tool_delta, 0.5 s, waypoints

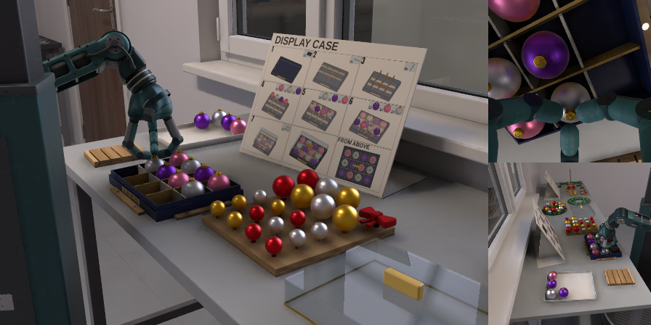R -204 400 1195, 1 100 2, -93 1 37, 16, tips 0 -16 137, 14 8 136, -14 8 136. Base. Camera 449, -1 33 94, 100 3 0

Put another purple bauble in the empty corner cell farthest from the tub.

R489500477500500497502t500499500i500500500m499501500 B500500500
